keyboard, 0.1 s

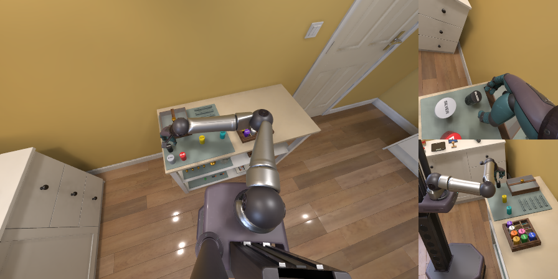R -226 705 410, 0 100 0, -86 0 51, 49, tips 15 15 124, 24 79 126, 6 79 125, -10 40 66, -21 39 60. Base. Camera 811, 0 86 51, 100 0 0

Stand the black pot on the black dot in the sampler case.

> a2 f5 x1
